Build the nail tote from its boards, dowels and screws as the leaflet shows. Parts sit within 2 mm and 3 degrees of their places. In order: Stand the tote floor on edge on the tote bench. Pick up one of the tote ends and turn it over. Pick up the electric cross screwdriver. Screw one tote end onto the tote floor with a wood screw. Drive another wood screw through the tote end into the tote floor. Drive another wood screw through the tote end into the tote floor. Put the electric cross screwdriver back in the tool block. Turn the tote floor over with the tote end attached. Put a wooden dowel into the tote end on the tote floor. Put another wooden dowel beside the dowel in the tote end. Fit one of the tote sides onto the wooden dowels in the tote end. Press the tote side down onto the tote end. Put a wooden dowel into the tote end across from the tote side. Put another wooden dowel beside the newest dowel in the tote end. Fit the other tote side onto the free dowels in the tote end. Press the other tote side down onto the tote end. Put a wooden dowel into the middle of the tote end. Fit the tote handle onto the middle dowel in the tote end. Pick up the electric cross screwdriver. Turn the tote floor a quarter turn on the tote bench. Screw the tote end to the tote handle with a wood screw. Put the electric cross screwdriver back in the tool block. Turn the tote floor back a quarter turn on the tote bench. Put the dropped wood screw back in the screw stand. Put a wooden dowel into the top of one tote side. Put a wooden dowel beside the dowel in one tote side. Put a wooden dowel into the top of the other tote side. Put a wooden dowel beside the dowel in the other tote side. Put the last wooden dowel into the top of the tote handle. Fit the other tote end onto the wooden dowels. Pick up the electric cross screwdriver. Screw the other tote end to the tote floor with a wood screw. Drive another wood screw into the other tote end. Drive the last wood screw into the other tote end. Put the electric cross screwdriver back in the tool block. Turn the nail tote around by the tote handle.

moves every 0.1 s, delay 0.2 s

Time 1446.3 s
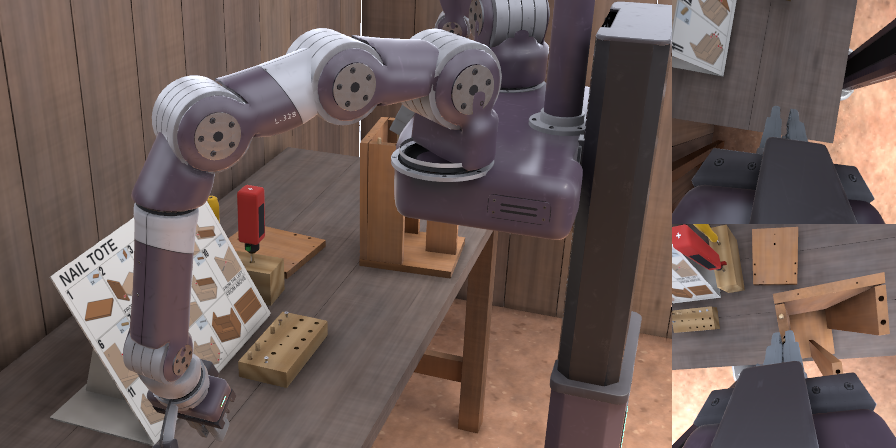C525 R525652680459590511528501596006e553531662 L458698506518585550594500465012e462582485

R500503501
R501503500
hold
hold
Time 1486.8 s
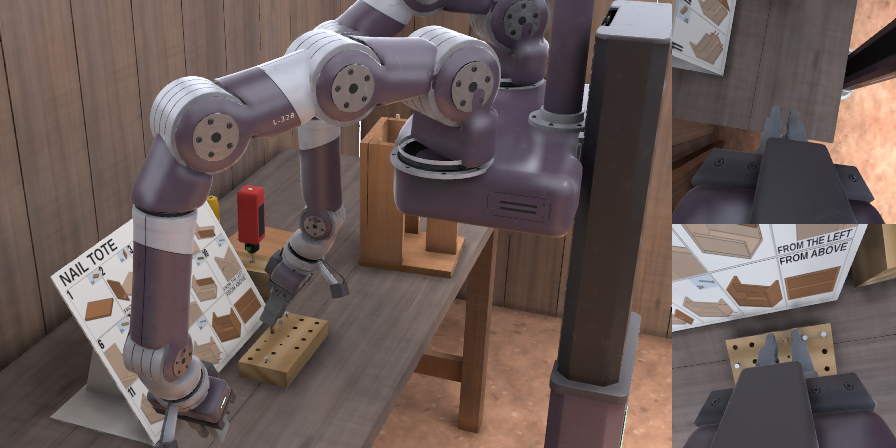C525 R469713604461591515536500593022e498591597 L458698506518585550594500465012e462581485

R501499501
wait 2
R501503501
R501506501
R501509501
R501510500
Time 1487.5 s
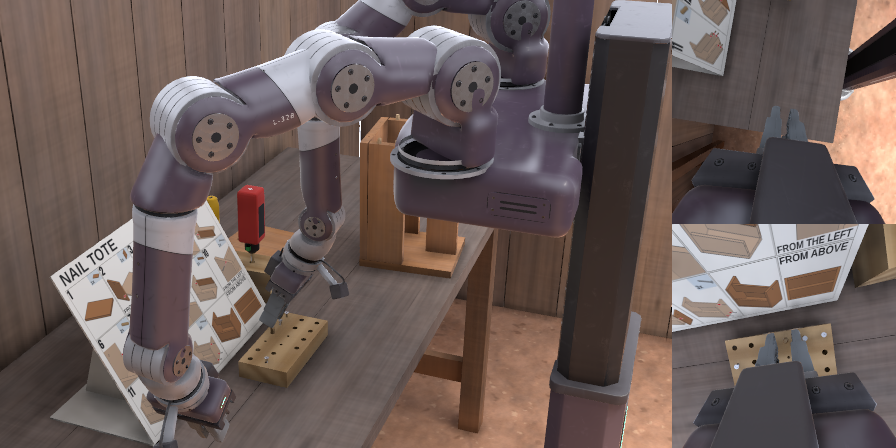C525 R469714604461591515536500593022e498593597 L458698506518585550594500465012e462581485

R501509500
R500506500
hold
R502500501
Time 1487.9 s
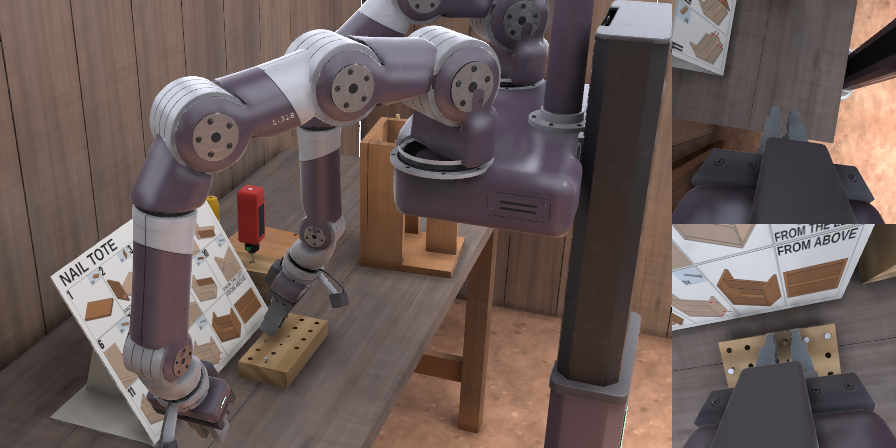C525 R468718604461591515536500593022e499597597 L458698506518585550594500465012e462581485

hold
hold
R501499500500501500478
hold
R501500501500500500500
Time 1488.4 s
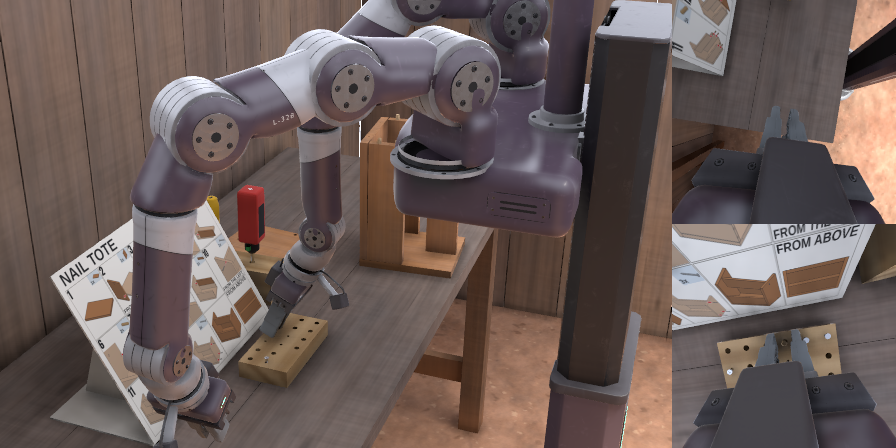C525 R468718604461591515536500593022e499597597 L458698506518585550594500465012e462581485

hold
hold
hold
R501496501
R501492501
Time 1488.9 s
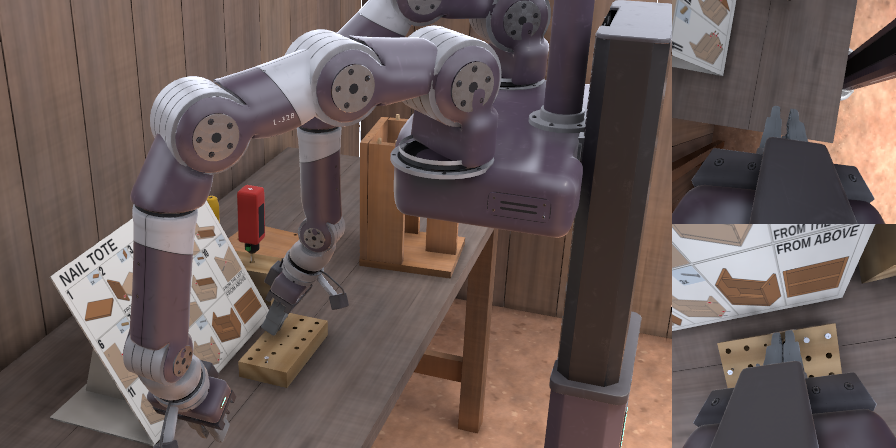C525 R468718604461591515536500593006e499597597 L458698506518585550594500465012e462581485

R502483503
R503475507
R506470518
R511468529500500500500
